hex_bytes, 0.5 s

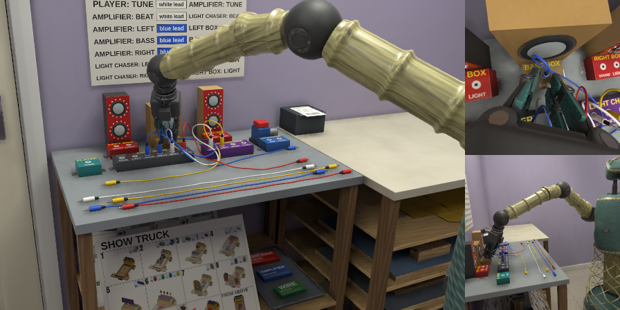R -179 445 1397, -1 90 44, 100 0 2, 24. Base. Camera 503, 1 34 94, 100 -3 0

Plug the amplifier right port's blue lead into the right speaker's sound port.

8118096CF800800800C96800800800
